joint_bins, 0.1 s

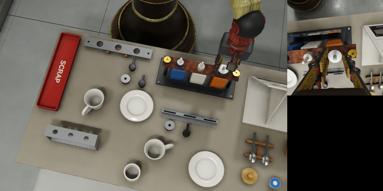R joints -55 29 26 79 0 46 -143, 400 534 162, 0 0 -100, -32 95 0, 34. Torso joints 255. Camera 965 582 1221, -29 -19 -94, -57 82 0

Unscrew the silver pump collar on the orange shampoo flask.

128 128 128 128 128 128 108 54 128
